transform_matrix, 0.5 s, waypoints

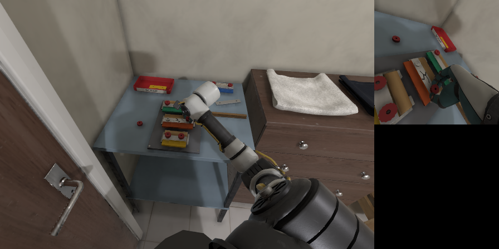R 507 -439 58, 0 0 -100, 97 -25 0, 19, tips 16 29 124, 24 63 126, 6 63 125, -10 42 56, -22 42 51. Base. Head -39 44. Camera 69 -58 611, 53 -45 -72, -63 -77 2
matrix: 0.250 0.968 -0.002 0.507 0.968 -0.250 -0.004 -0.439 -0.005 -0.001 -1.000 0.058; gripper: 0.019; thumb: 0.016 0.029 0.124; index: 0.024 0.063 0.126; middle: 0.006 0.063 0.125; ring: -0.010 0.042 0.056; little: -0.022 0.042 0.051
base: 0.000 0.000 0.000
head: -0.688 0.771

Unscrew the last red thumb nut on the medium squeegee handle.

matrix: 0.852 0.524 0.003 0.507 0.524 -0.852 0.001 -0.439 0.003 0.000 -1.000 0.058; gripper: 0.036; thumb: 0.015 0.022 0.124; index: 0.024 0.072 0.125; middle: 0.006 0.072 0.125; ring: -0.010 0.041 0.060; little: -0.022 0.041 0.054
head: -0.686 0.772
